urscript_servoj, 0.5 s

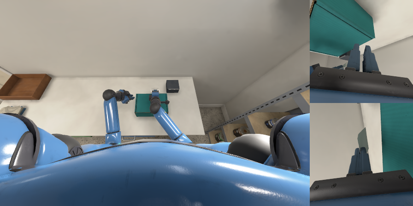R joints -37 -1 98 -43 -50 -39, 559 -3 192, 88 0 -47, -47 1 -88, 0. L joints 9 -1 112 27 -87 -61, 509 183 186, 43 -39 -81, 80 59 13, 13. Torso joints 811. Base. Head 0 63. Camera 94 0 897, 46 0 -89, 0 -100 0
servoj([-0.6447, -0.0115, 1.7166, -0.7575, -0.8795, -0.6827]) # right
rq_move(254) # right
servoj([0.1630, -0.0259, 1.9553, 0.4772, -1.5207, -1.0646]) # left
rq_move(220) # left
set_torso([0.811])
set_base([0.000, 0.000, 0.0000])
set_head([-0.0001, 1.0979])

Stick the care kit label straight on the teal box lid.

servoj([-0.7528, -0.0665, 1.7638, -0.8326, -0.9506, -0.5818]) # right
rq_move(250) # right
servoj([0.0910, 0.1443, 1.7661, 0.4870, -1.6947, -1.2555]) # left
rq_move(231) # left
set_base([0.000, 0.000, -0.0001])
